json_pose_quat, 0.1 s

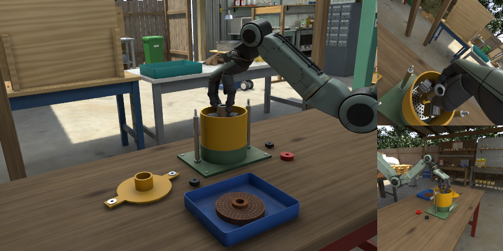R 756 16 187, 0 0 -100, 96 -29 0, 30, tips 20 30 149, 31 78 150, 8 80 149, -14 51 67. Camera 217 865 459, 60 -74 -32, -79 -62 -4
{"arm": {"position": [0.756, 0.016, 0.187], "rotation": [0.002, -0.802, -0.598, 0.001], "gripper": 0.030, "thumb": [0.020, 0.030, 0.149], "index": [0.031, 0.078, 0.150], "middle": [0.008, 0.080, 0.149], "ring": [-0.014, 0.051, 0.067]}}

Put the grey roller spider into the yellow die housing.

{"arm": {"position": [0.755, 0.016, 0.172], "rotation": [0.001, -0.802, -0.597, 0.000], "gripper": 0.014, "thumb": [0.024, 0.069, 0.134], "index": [0.028, 0.055, 0.142], "middle": [0.007, 0.062, 0.142]}}
